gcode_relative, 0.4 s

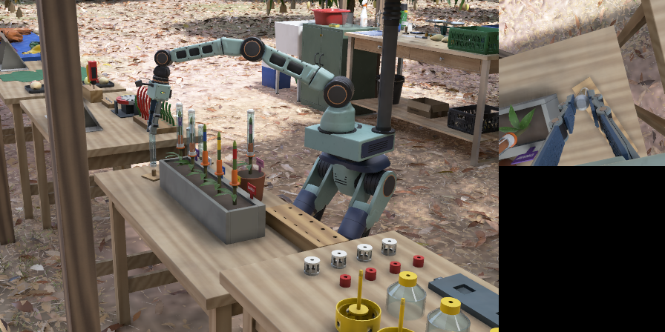R 504 -555 911, 21 -6 -98, -26 -97 0, 25. Camera 1863 1503 1550, -64 -70 -31, -74 67 1

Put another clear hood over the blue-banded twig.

G91 G1 X12.9 Y14.8 Z30.2 A0.0 B0.0 C0.0 S22.1
